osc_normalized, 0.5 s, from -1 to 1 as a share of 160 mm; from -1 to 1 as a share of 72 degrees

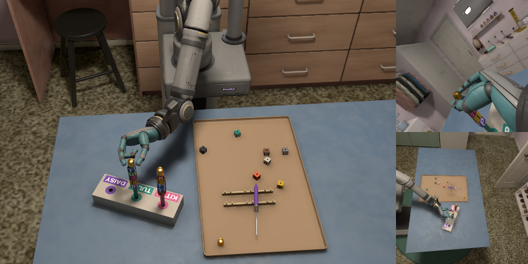R 623 -185 1016, 100 -9 -5, -9 -100 0, 10, tips 13 23 105, 12 56 106, 5 35 61. Base. Camera 1356 -87 1852, -70 6 -71, 8 100 0

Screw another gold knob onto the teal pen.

[0.000, -0.012, -0.006, 0.000, 0.008, 0.275, 0.75, 0.000, 0.000, 0.000, 0.000, 0.000, 0.000, 0.000, 0.006, 0.005, 0.000, 0.000, 0.000]
